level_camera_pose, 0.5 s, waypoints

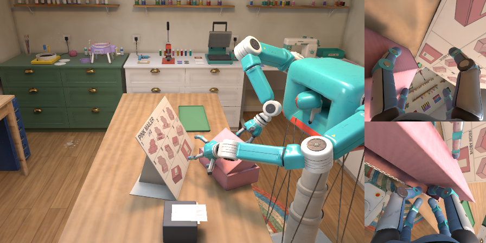R 263 669 1175, -59 81 3, -23 -20 95, 21, tips 0 -18 123, 16 0 123, 0 17 123, -17 0 123. L 93 672 1105, -42 49 76, -82 16 -55, 117, tips 0 66 123, 67 0 124, 0 -65 124, -66 0 123. Base. Camera 773, 0 43 90, 100 -1 0
R566667544441581503477480595021t500500500i500500500m500500500r500500500 L523668526458549576418516445117t500500500i500500500m500500500r500500500 B500500500

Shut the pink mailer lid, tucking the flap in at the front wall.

R567667542441581503477480595021i509500501m500501499r499500499 L523672526457550575418514444117m500500499
